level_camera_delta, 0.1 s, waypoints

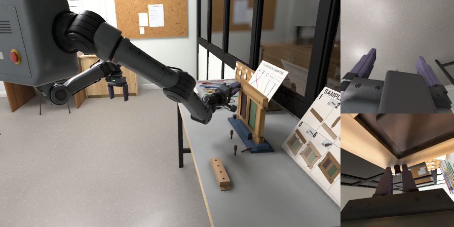R 319 375 1275, 75 -20 62, -3 94 34, 24. L -311 466 1445, 0 100 0, 87 0 -50, 94. Base. Camera 578, -1 37 93, 100 4 0

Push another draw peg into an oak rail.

R470500500500500500503 L500501500 B500500500
